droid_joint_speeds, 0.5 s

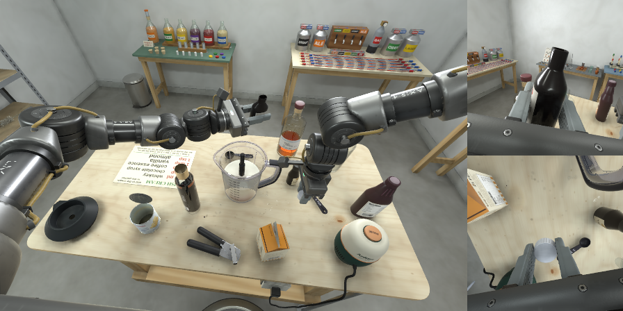R joints 104 21 -127 113 -56 1 -94, 468 -178 142, 0 0 -100, 100 3 0, 30. L joints 78 27 -103 91 16 2 -112, 648 -41 313, 42 -91 -3, -89 -41 -19, 34. Torso joints 919. Base. Head 5 49. Camera 128 7 693, 66 6 -75, 9 -100 0

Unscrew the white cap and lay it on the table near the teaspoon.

[-0.52, 0.01, 0.07, -0.40, 0.00, -0.27, -0.27, 0.79, -0.01, 0.00, 0.00, 0.00, 0.00, 0.00, -0.01, 0.76, 0.004, 0.000, 0.000, 0.000, 0.00, 0.00]
